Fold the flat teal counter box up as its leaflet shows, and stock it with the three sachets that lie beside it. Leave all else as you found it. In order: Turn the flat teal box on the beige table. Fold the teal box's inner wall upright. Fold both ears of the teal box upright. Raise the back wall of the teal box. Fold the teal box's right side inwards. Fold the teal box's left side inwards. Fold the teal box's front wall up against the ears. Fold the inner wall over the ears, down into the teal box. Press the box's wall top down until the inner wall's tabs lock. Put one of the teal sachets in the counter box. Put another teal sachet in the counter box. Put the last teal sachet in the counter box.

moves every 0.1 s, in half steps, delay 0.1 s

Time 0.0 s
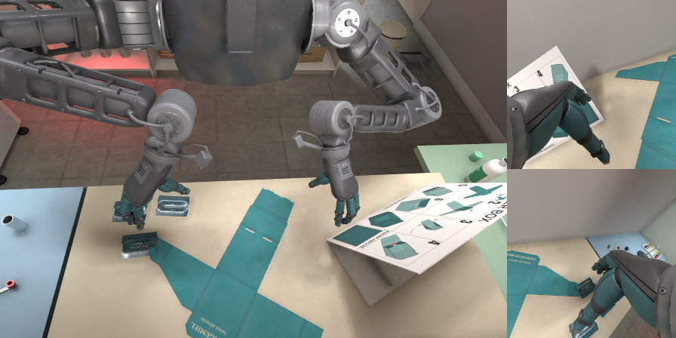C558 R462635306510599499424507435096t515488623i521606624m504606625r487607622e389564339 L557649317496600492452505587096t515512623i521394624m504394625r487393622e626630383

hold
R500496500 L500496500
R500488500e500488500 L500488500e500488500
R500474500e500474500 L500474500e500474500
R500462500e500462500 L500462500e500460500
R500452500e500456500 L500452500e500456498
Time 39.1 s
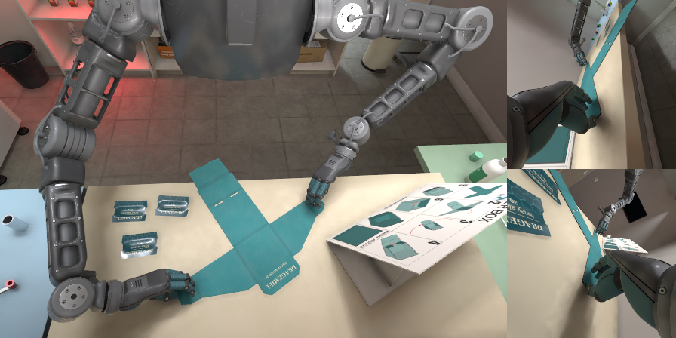C558 R467682268547585476577475559031t516548621i521598625m504590625r488590621e399632344 L566682337507585448582525552032t515453621i521402626m504411625r487410621e642590415

Rt505516492 Lt507479490
Rt506517492 Lt507482492
Rt507518492 Lt507485494
R513508508502498500500t507519491 Lt507488495
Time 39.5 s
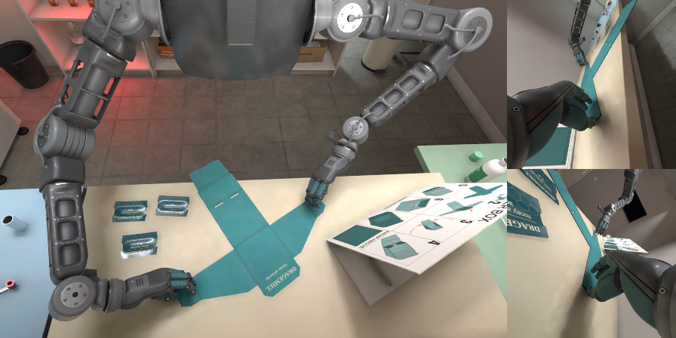C558 R467682268546585475577475558032t515547622i521598625m504590625r488590621e399632345 L566682337507585449581525552031t515453623i521402626m504411625r487410621e642591415

R513506508499502504500t508520491 L489502489503496496500t507492496
R513502510495504511500 L486500488511490489500t506496498
R516498512490508519500t508518491 L484496488518486482500t505498498
R518494512487512526500t508516492 L487496492521484477500
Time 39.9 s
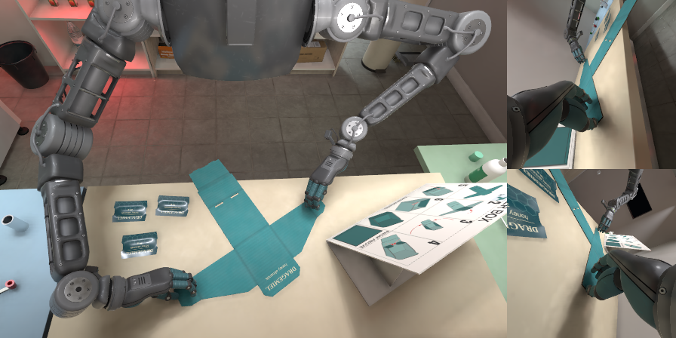C558 R467682268535588468582487555030t519549622i521598625m504590625r488590621e396631346 L565681335519588457579512560039t517460624i521402626m504411625r487410621e641593413

R518492514487514526500t506512494e469480510 L489494495521484475500t505492497
R516490512487514524500t502509495 L490492497519486477500t505485495
R513490508485514524500t499505497 L487490494519486477500t504483494
R513490508485514526500t497502498 L487492494521486477500
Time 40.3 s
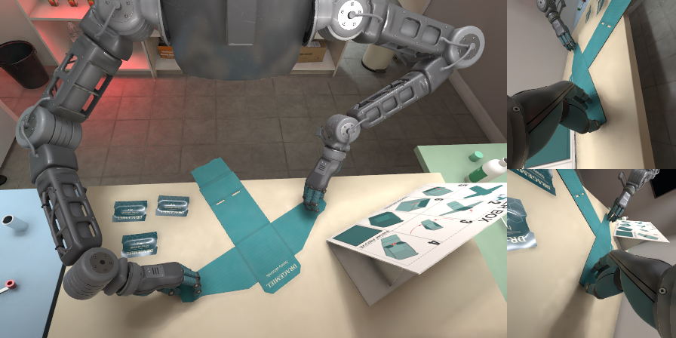C558 R469680269515588456588508546030t520549622i520598625m504590625r488590621e390627348 L564679335538589473572490569041t518461625i521400625m504411625r487410621e640601406

R513492510487516526500t496500498i501501500 L485492494521484475500i500501500
R511492511487516526500t496501498i502502500 L487492494521484475500
R509494509485516528500t499502498i504504499 L489492493523482475500t503487495
R511494509485516528500t501503499i504505499 L493494495523482473500i502503500
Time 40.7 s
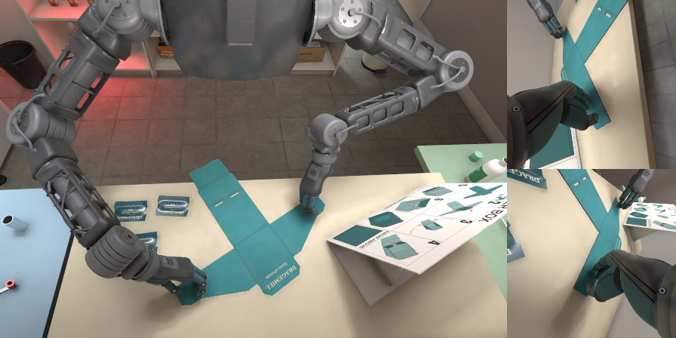C558 R470677270496585448590526536029t517550619i521598625m504590625r488590621e389624347 L562676334551585488563473573025t522446619i520401625m504411625r487410621e635612394

R513496508485514526500i504504499 L495496495521484475500i503503500e458542427
R513500508487512524500t502501500 L495498495519486477500i504504501
R509504507492508515500i501504499 L500500498512490484500
Ri499504499
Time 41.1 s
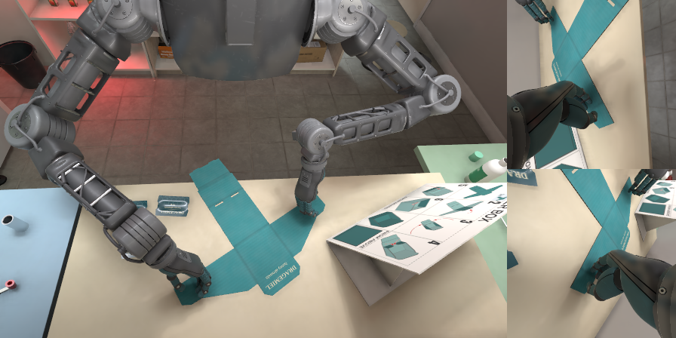C558 R471675271480579441587541526027t519552619i523598625m504590625r488590621e391624345 L560674333562578502552457574023t522445619i523403626m504411625r487410621e628619382

Ri497503499 L507506505503498496500i501502501
Ri495502499 Li499502501
R502506500i496501500 Li498502501
R502498500i498499501e502492498 L506500503i497500500e500494498
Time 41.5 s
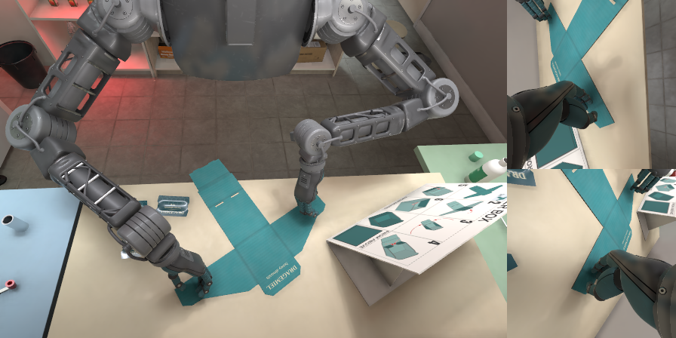C558 R471676271480579442587541526027t519552619i518599625m504590625r488590621e391624345 L561674333563578502551456574023t522445619i521404626m504411625r487410621e628619381

R500484500i502498501e502480498 L506488503i498497500e500482498
R500468500i505499500e500466500 L504470499i500496499e498468498
R500456500i503500500e500456500 L500456498i501499499e498458498
R500446500e500450498 L498446498i502494498e500452498
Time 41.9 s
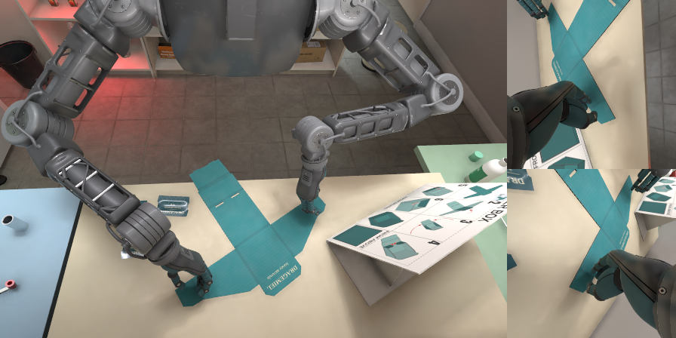C558 R472670271479578441587542525026t519552619i521597626m504590625r488590621e391618345 L561669333564577503551455574023t522445619i520403627m504411625r487410621e628613381

R500448500e500452498 L500446500i501493498e500452498
R500452500e500454500 L500452500i501493498e500456500
R498454500e500454500 L502454502i501494498e500456500
R498454500e500456500 L500456502e500456500
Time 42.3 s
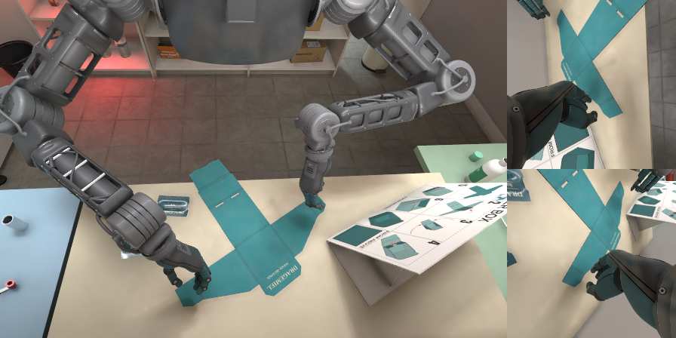C558 R471659271479578441587542525026t519552619i521598626m504590625r488590621e390608345 L561658334564577503551455574026t522445619i521396625m504411625r487410621e628604381

R500460498e500458500 L500460500e500456500
R502458500e502456500 L500458500e500456500
R500458500e500456500 L500456500e500456500
R500456500e500456500 L500456500e500456500
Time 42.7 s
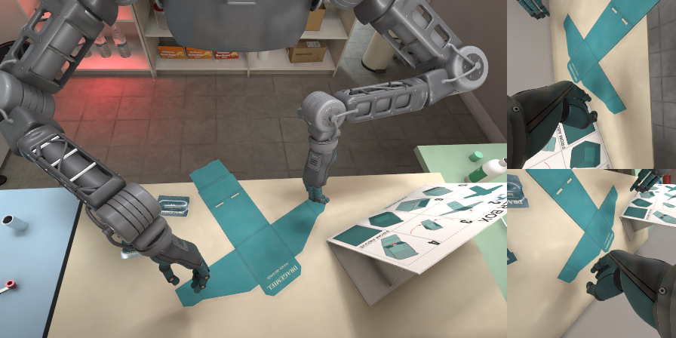C558 R471649271479578441587542525026t519552619i521598626m504590625r488590621e391599345 L561648334564577503550455574027t522445619i521395624m504411625r487410621e628594381

R500458500e500458500 L500458500e500458500
R500458500e500458500 L500458500e500458500
R500460500e500458500 L500460500e500458500
R500466500e500460502 L500466500e498460500
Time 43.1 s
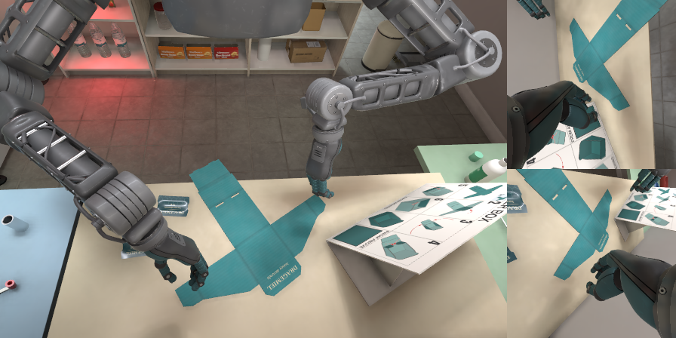C558 R471641271479578441587542525026t519552619i521598626m504590625r488590621e391591345 L561640334564577503551455574027t522445619i521395624m504411625r487410621e628586381

R500478500e502468502 L500478500e498468502
L500490500
hold
hold
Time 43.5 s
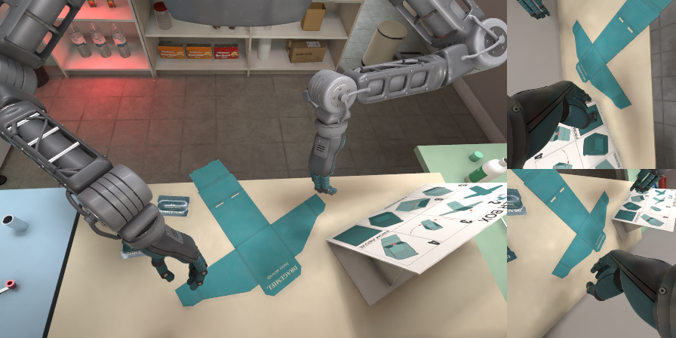C558 R471639271479578442587542525026t519552619i521598626m504590625r488590621e391586345 L561638334564577503550455574027t522445619i521395624m504411625r487410621e628582381

R500496500
hold
R501500506502502498500t497479505i500484500m500491500r500491500 L498500496500498502500t496520505i500518502m500506500r500506500
R507510525505510491500t496462505 L492506481499490508500t493543506m500505500r500505500
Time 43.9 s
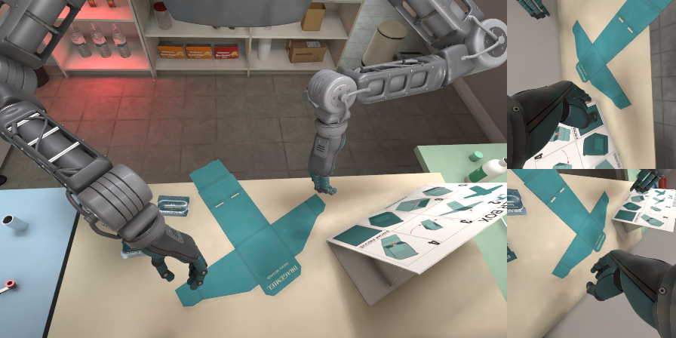C558 R472639272479579442588541525030t517541622i521588626m504585625r488585622e391587345 L561638333563578504550456574031t520456622i521406627m504414625r488414621e628582381

R514518547508518485500t497465504i500487499 L484514466496480513500
R518524562509524479500 L481518458494474517500t496526501i500506499
R521526568509526477500 L478518454494472519500
R521528570511528476500t500498500 L480516454494472519500
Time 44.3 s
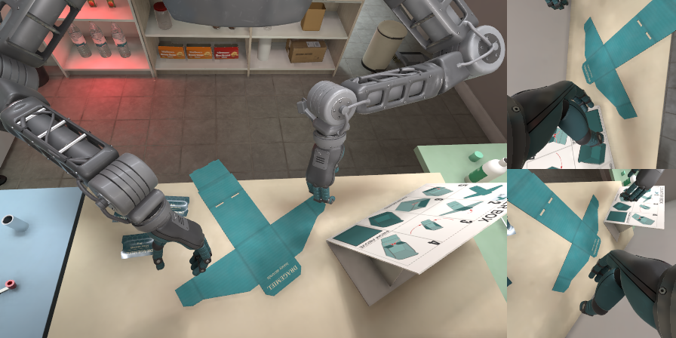C558 R475643283482585450595528513052t515514624i521580625m504581625r488581621e387590351 L557641326553584511542463583058t515489625i521416626m504415625r488415621e625585378

R523528572511528476500 L478516454494472519500
R521526572511526474500 L478518454494474519500
R519526572511526474500 L480518454494474519500
R515526571511526476500 L480518454494472519500
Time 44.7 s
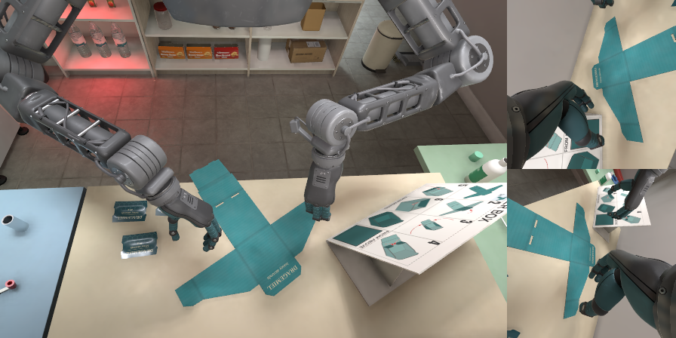C558 R479649299488591460599511495052t515513624i521580625m504581625r488581621e383595361 L552645316539591517530471591059t515490625i521416626m504415625r488415621e621589376

R511526571511528476500 L480518454492472519500
R503524574511528474500 L478518456492472519500
R500524577511526474500 L481518458494474519500
R494522577511526476500 L480520456494474519500
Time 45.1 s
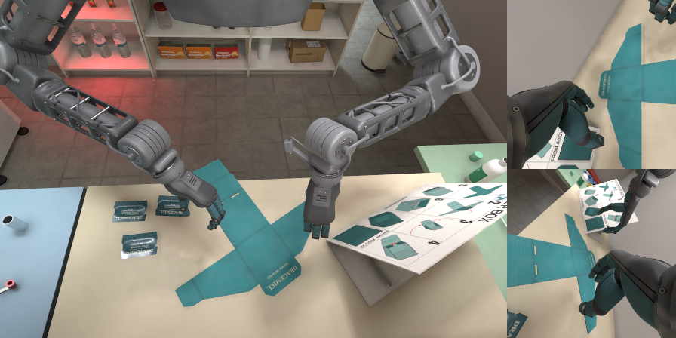C558 R481654316499595470596493474052t515513624i521580625m504581625r488581621e378598373 L547649306520596519513478597059t515490625i521416626m504415625r488415621e616593374

R491520576511526476500 L482522456494472519500e479516491
R490520578511526476500 L483524458494472519500e479516491
R490522578511526476500 L483524458494472519500
R492522578511528476500 L483526460494472519500
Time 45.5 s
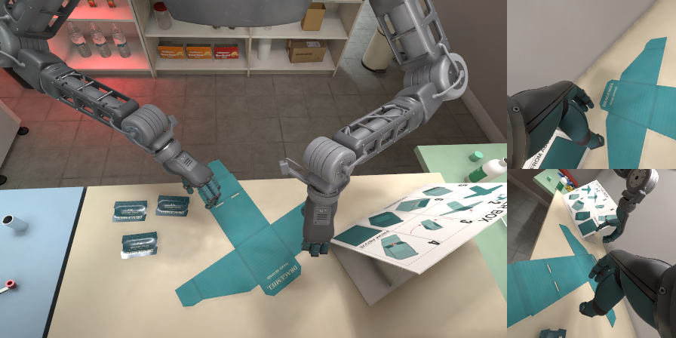C558 R479658330509597477589482457052t515513624i521580625m504581625r488581621e373597389 L543653298505598519498482598059t515490625i521416626m504415625r488415621e612597372

R492520580511528476500 L485526460492472517500
R492522580511526474500 L485528460492474517500
R492522580511526474500 L487530459494474519500
R492522580513528476500 L487532461494472519500
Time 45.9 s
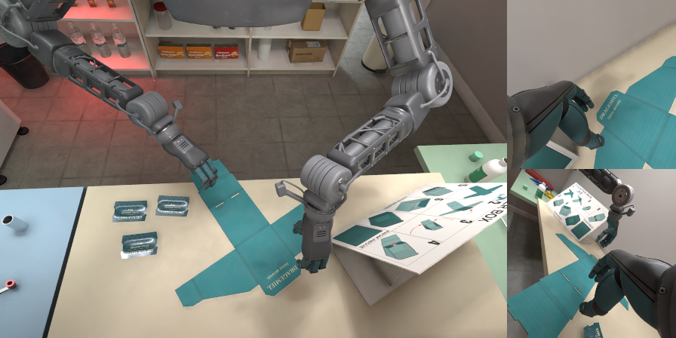C558 R477662348523595482572470437052t515513624i521580625m504581625r488581621e373597411 L539660288487598513479484596059t515490625i521416626m504415625r488415621e606602371

R492524578513528476500 L488534465494474517500
R492536564511526476500 L489544473496480513500
R492548547511526476500 L494550481497486508500
R495550525510522481500 L497548490
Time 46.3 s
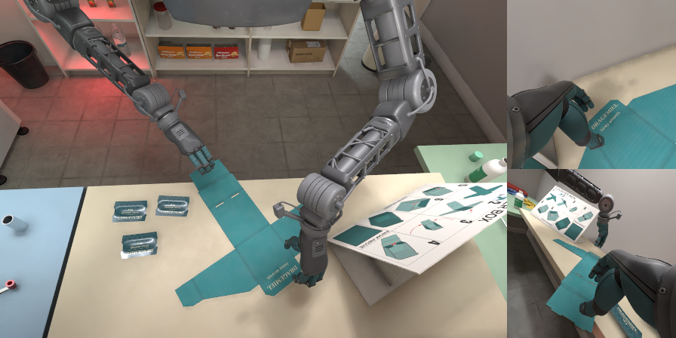C558 R476670359536592484553466422052t515513624i521580625m504581625r488581621e381595434 L537669283477597509468484593059t515490625i521416626m504415625r488415621e600606372

R497542510506516487500 L499536496498498502500
R500524498503508494500 L500520498
hold
R500502500 L500500500
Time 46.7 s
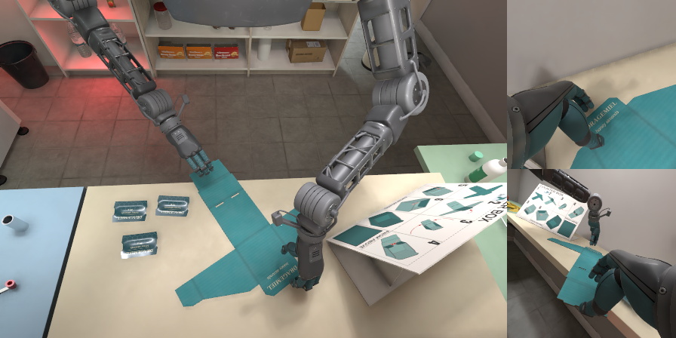C558 R476674360539591484547465419052t515513624i521580625m504581625r488581621e386597439 L537673283477597508468484593059t515490625i521416626m504415625r488415621e599608372

R500500500500500500500
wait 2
R500502498 L502502500
R499516496 L506516497e499498496
R499530492500502500500 L507528495500498500500e496500497
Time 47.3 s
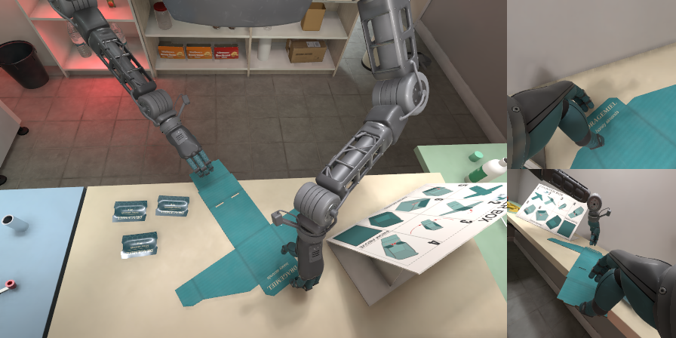C558 R476675359539591484547465419052t515513624i521580625m504581625r488581621e386598439 L537673283477597508468484593059t515490625i521416626m504415625r488415621e599608372

R499534490 L505530495
R501530494 L502526500
R505520489 L497516504
R510512485 L493506507
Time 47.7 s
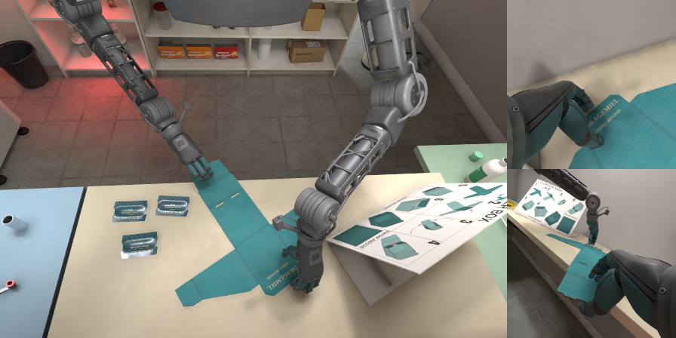C558 R476681358539591484547465419052t515513624i521580625m504581625r488581621e389601437 L538679282477597508467484593059t515490625i521416626m504416625r488415621e597609372

R510508485 L493502509t500501499
R507506491502500502500 L493502509
R503500494513500508500
R503492492524500517500
